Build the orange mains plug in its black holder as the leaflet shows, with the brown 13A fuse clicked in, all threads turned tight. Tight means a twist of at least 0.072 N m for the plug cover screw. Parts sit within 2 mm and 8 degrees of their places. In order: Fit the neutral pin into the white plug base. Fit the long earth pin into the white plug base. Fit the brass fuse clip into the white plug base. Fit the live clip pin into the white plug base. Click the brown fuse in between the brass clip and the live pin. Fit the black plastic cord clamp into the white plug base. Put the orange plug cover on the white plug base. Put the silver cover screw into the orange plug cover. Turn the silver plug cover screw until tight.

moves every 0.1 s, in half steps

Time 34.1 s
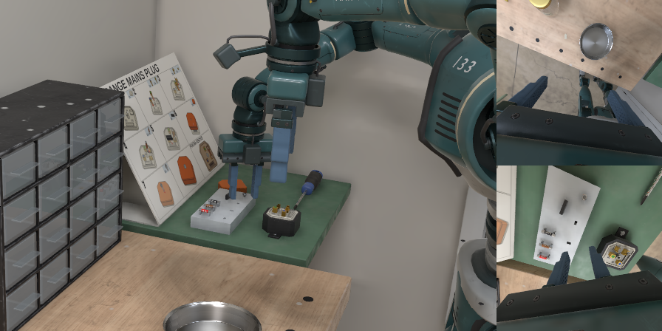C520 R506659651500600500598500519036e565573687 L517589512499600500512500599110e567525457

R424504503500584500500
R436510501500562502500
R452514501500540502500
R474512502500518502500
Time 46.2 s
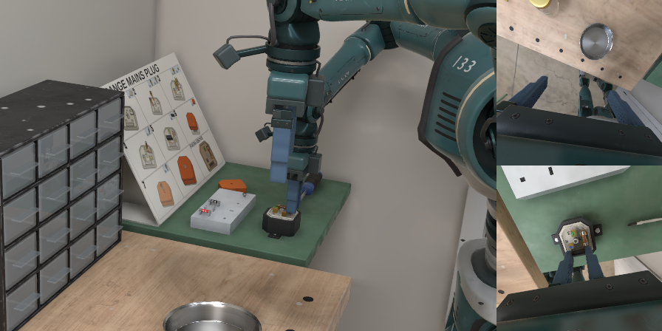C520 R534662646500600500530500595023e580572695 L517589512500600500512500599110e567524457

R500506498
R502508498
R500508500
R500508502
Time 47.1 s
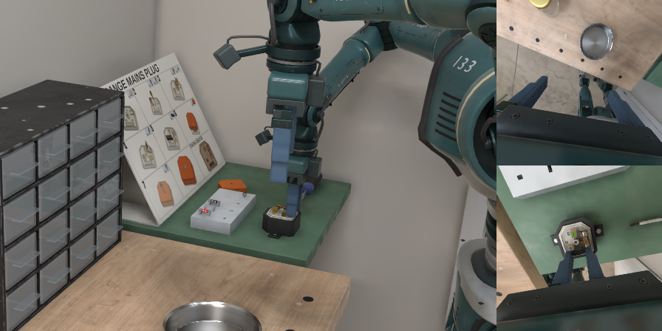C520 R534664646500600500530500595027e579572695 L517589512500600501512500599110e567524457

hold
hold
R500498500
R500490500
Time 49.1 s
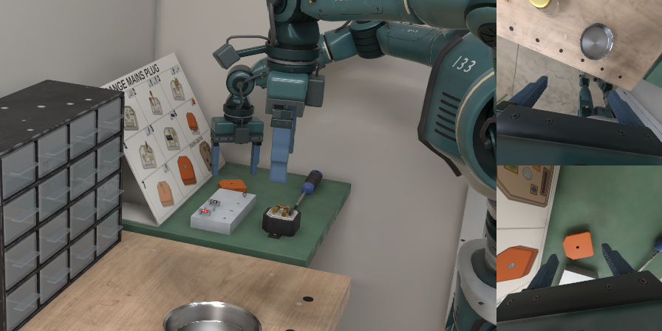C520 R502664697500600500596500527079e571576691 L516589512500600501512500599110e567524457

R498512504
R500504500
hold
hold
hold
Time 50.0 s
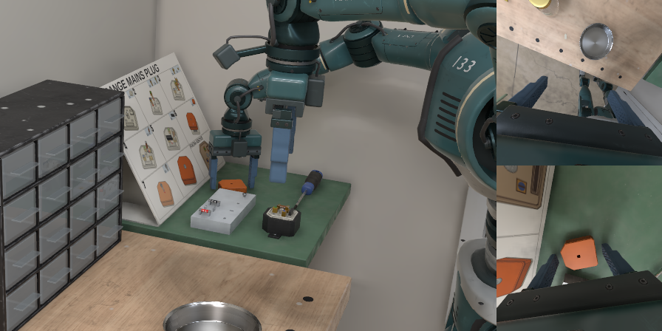C520 R502672697499600500596501527079e569581689 L516589512500600500512500599110e567524457

hold
hold
R500500500500500498473
hold
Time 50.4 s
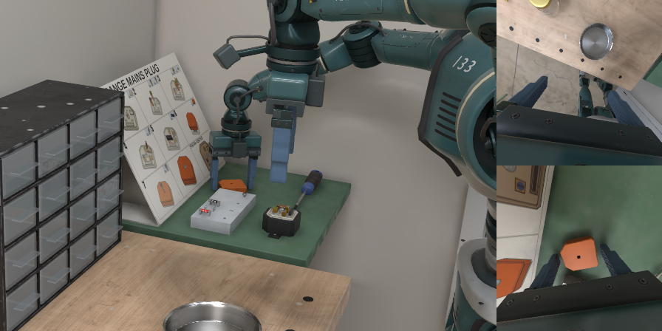C520 R502672697500600500596500527070e568581689 L517589512500600500512500599110e567524457

hold
hold
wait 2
R500498500500500500494
R500490500
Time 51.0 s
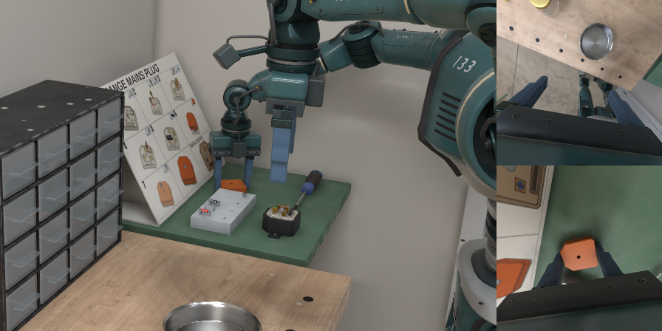C520 R502672697500600500596500527058e568581688 L517589512500600500512500599110e567524457

R500476500
R502454498500504502500
R506436490500510502500
R518444468500514500500
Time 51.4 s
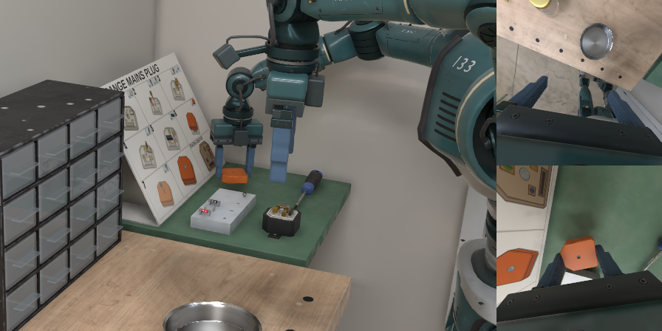C520 R502663696499600500597501524058e572576691 L516589512500600500512500599110e567524457

R529462444500520498500e530468518
R539482426500526498500e528474514 Le500500500
R545494419500528500500e526482512
R547500413498530500500
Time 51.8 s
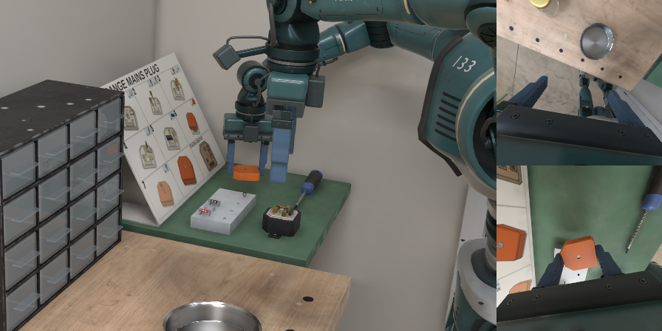C520 R510658681500600501600500506058e578571694 L517589512500600500512500599110e567524457

R547500413498534500500
R547502413500534500500
R545500413500530500500
R545500415498526500500
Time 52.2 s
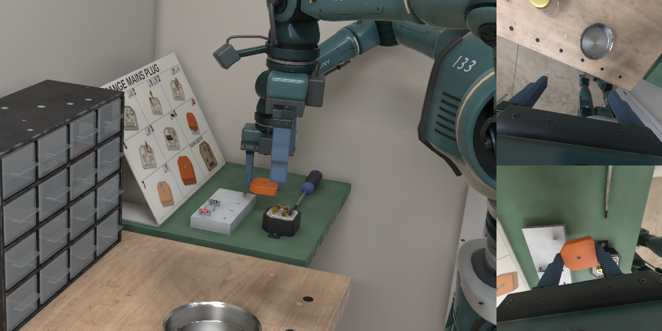C520 R520658662499600501598501483058e581570696 L517589512500600500512500599110e567524457

R543502419498524500500e488498494
R535506434500516500500e482494492
R525508454500508500500e486500494
R512508478498504498500
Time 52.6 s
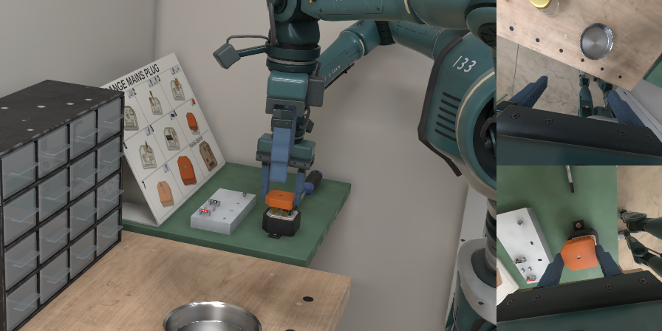C520 R528659648499600501596501471058e578570694 L516589512500600501512500599110e567524457

R502508494
hold
R500502500
hold
hold
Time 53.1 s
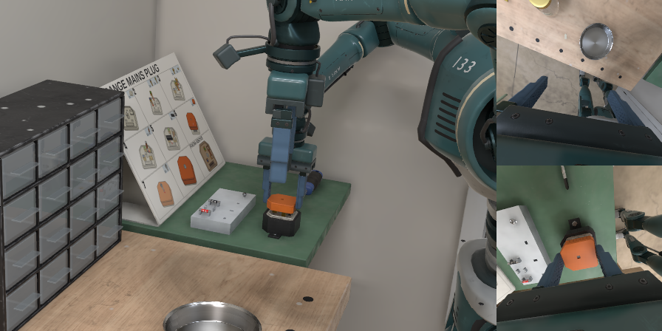C520 R529660647500600500595500470058e577570694 L517589512500600500512500599110e567525457

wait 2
R500504500
R500510500
R500514500
R500512500
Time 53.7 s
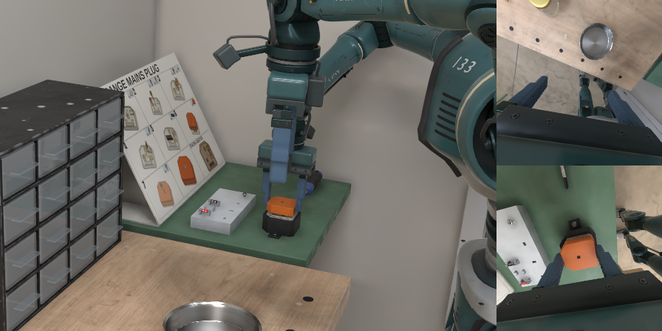C520 R529662647500600500595500470058e577571694 L517589512500600500512500599110e567525457

R500510500
R500508500
R500508500
R500508500500500502500
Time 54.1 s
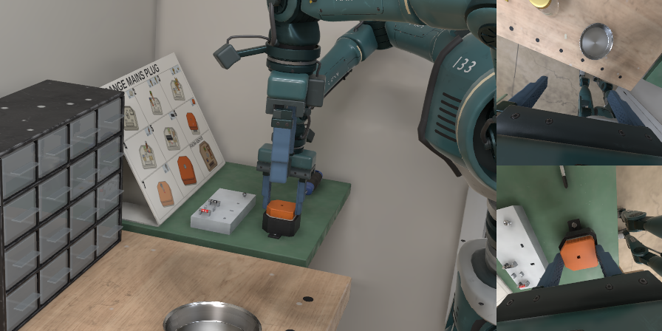C520 R529663647500600500595500470058e576572694 L517589512500600501512500599110e567525457

hold
hold
R500504500500500500512
hold
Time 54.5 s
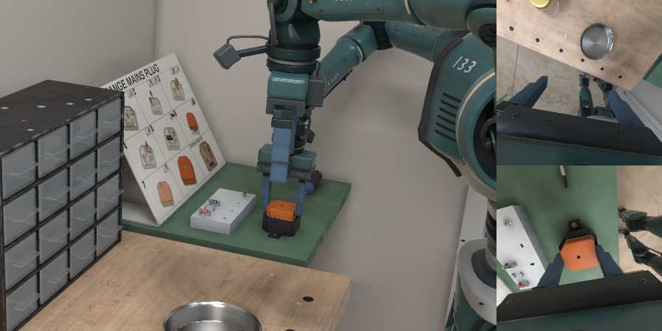C520 R529663647500600500595500470058e576572694 L517589512500600501512500599110e567525457

hold
hold
hold
R500494500
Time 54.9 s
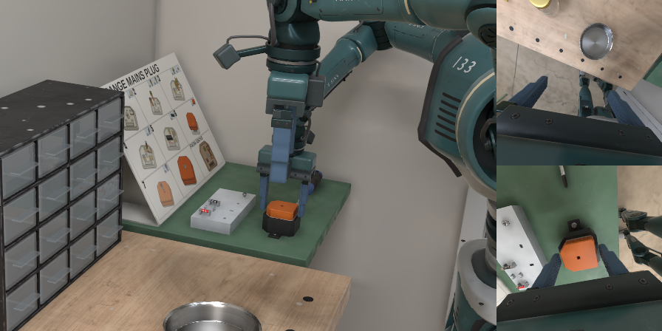C520 R529664647500600500595500470070e576572694 L517589512500600501512500599110e567525457

R500488500
R500482500
R498480504500498500500
R486478520500486500500
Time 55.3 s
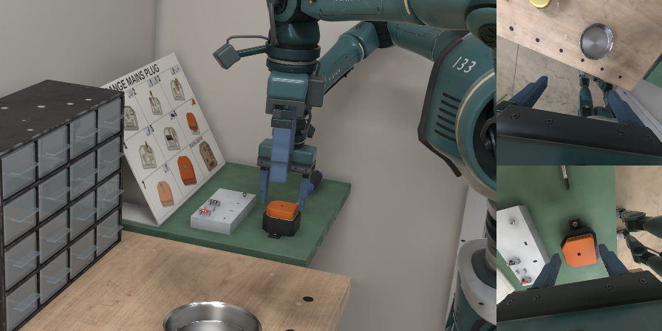C520 R528660648500600500596500472070e578571694 L517589512500600501512500599110e567525457

R472480538500468500460
R457490557500440500460
R447504571502418500460e492496496
R443512577502408500460
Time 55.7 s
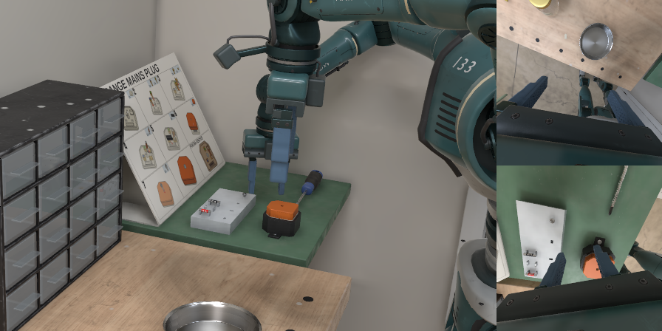C520 R518659661500600500598500519047e578570695 L517589512500600500512500599110e567525457

R443514573500408500467
R453516561500432500500
R467518546502458500500
R482514524502480500500
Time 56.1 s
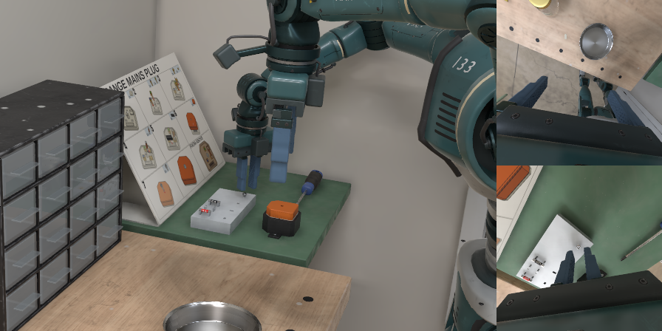C520 R509662673500600500581500559019e574572693 L516589512500600500512500599110e567525457

R494508508
R500504500
R500502498500500500500
hold
R500500500
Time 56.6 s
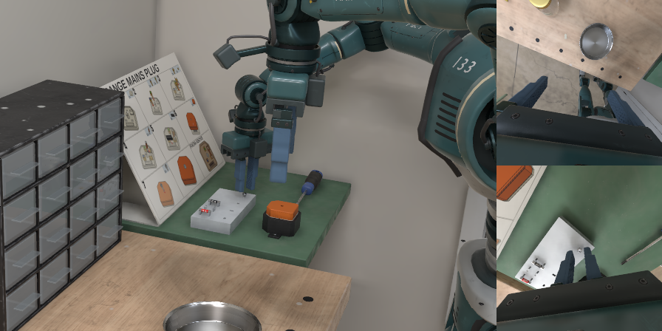C520 R509663673500600500580500560019e573573692 L516589512500600501512500599110e567525457

hold
hold
hold
R502500500
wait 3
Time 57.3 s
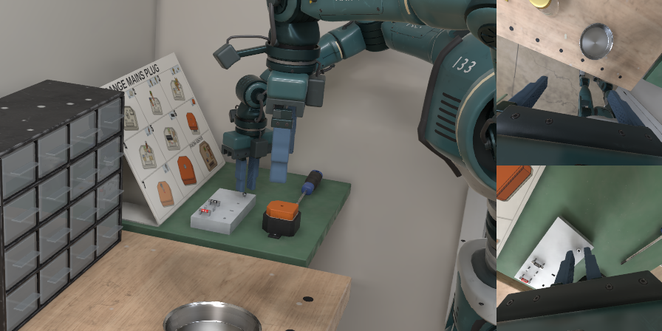C520 R509663673500600500580500560019e574573692 L517589512500600501512500599110e567525457

R498510502
R498518502
R498518502
R498512502500500500481
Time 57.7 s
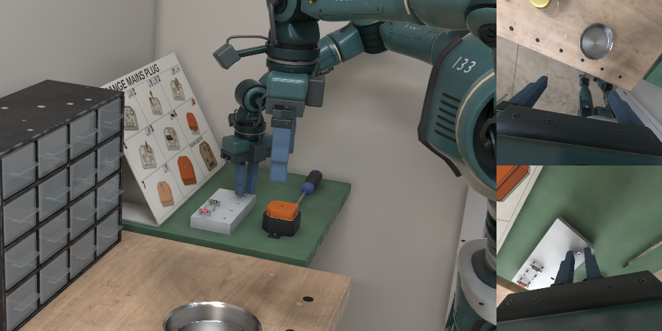C520 R509666674500600500580500560019e573574692 L516589512500600500512500599110e567525457

R500506500
hold
hold
hold
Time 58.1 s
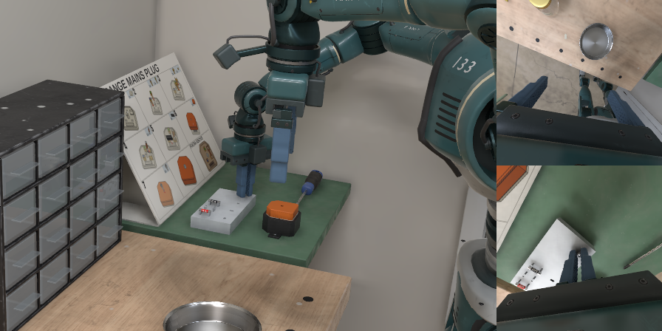C520 R509667674500600500580500560008e573574692 L517589512500600501512500599110e567525457

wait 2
R500494500
R500490500
R500486500
R502480500500498500500
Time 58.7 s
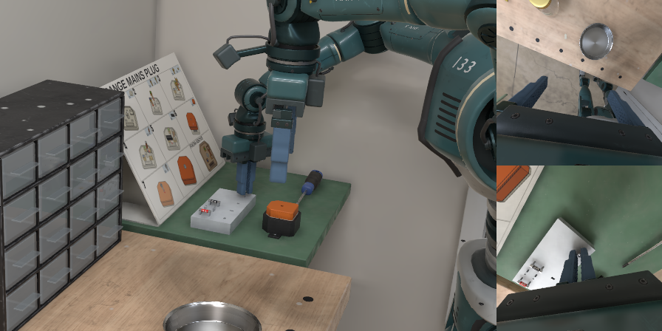C520 R509665674500600500580500560008e573573692 L517589512500600501512500599110e567525457

R504464494500488500500
R510450486500474500500
R524456466500456500500e518476508
R539470448500440500500
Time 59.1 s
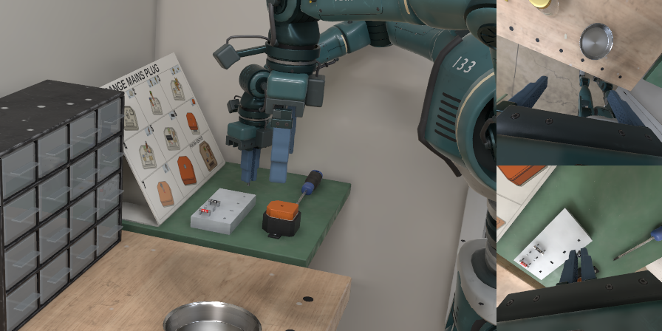C520 R512656670499600500567501574008e577570694 L516589512500600501512500599110e567524457

R545488439502430500500
R549498435500426498500
R549500433500428498500
R549502435500434500500
